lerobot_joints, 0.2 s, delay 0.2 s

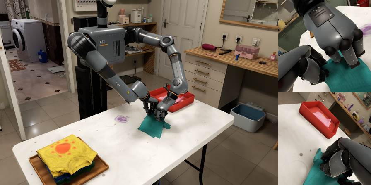R joints 92 48 -126 97 -10 14 83, 501 -14 77, 7 0 -100, 5 100 0, 0, tips 17 41 122, 24 57 124, 6 57 124, -14 43 56. L joints 83 33 -114 61 -17 43 90, 582 -15 78, -4 -1 -100, 5 100 -1, 0, tips 18 -43 121, 25 -59 124, 6 -57 123, -14 -43 57. Torso joints 639. Base. Camera 1189 -869 735, -61 67 -43, 73 69 4
{"right_j1.pos": 92.4, "right_j2.pos": 48.1, "right_j3.pos": -126.3, "right_j4.pos": 97.1, "right_j5.pos": -9.7, "right_j6.pos": 14.1, "right_j7.pos": 83.3, "right_grip.pos": 0, "right_thumb_x.pos": 17.3, "right_thumb_y.pos": 40.8, "right_thumb_z.pos": 121.7, "right_index_x.pos": 24.4, "right_index_y.pos": 57.0, "right_index_z.pos": 124.4, "right_middle_x.pos": 5.6, "right_middle_y.pos": 56.7, "right_middle_z.pos": 123.7, "right_ring_x.pos": -13.6, "right_ring_y.pos": 43.0, "right_ring_z.pos": 56.4, "left_j1.pos": 82.9, "left_j2.pos": 33.2, "left_j3.pos": -114.1, "left_j4.pos": 60.9, "left_j5.pos": -17.5, "left_j6.pos": 43.1, "left_j7.pos": 89.5, "left_grip.pos": 0, "left_thumb_x.pos": 17.7, "left_thumb_y.pos": -43.4, "left_thumb_z.pos": 120.7, "left_index_x.pos": 24.6, "left_index_y.pos": -59.4, "left_index_z.pos": 124.2, "left_middle_x.pos": 5.6, "left_middle_y.pos": -57.1, "left_middle_z.pos": 123.2, "left_ring_x.pos": -13.5, "left_ring_y.pos": -42.6, "left_ring_z.pos": 56.6, "t1.pos": 639.3, "forward.pos": 0.0, "left.pos": 0.0, "turn_left.pos": 0.0}

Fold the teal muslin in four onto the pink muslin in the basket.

{"right_j1.pos": 98.5, "right_j2.pos": 50.0, "right_j3.pos": -128.6, "right_j4.pos": 101.2, "right_j5.pos": -9.1, "right_j6.pos": 14.4, "right_j7.pos": 85.5, "right_grip.pos": 0, "right_thumb_x.pos": 19.3, "right_thumb_y.pos": 55.8, "right_thumb_z.pos": 115.6, "right_index_x.pos": 23.5, "right_index_y.pos": 47.8, "right_index_z.pos": 121.2, "right_middle_x.pos": 5.6, "right_middle_y.pos": 48.8, "right_middle_z.pos": 119.8, "right_ring_x.pos": -13.4, "right_ring_y.pos": 42.5, "right_ring_z.pos": 56.7, "left_j1.pos": 86.9, "left_j2.pos": 36.2, "left_j3.pos": -114.3, "left_j4.pos": 65.3, "left_j5.pos": -18.4, "left_j6.pos": 43.8, "left_j7.pos": 92.8, "left_grip.pos": 1, "left_thumb_x.pos": 18.8, "left_thumb_y.pos": -55.4, "left_thumb_z.pos": 115.7, "left_index_x.pos": 23.6, "left_index_y.pos": -50.3, "left_index_z.pos": 121.1, "left_middle_x.pos": 5.6, "left_middle_y.pos": -50.8, "left_middle_z.pos": 119.9, "left_ring_x.pos": -13.3, "left_ring_y.pos": -41.9, "left_ring_z.pos": 57.2, "t1.pos": 638.4, "forward.pos": 0.0, "left.pos": 0.0, "turn_left.pos": 0.0}
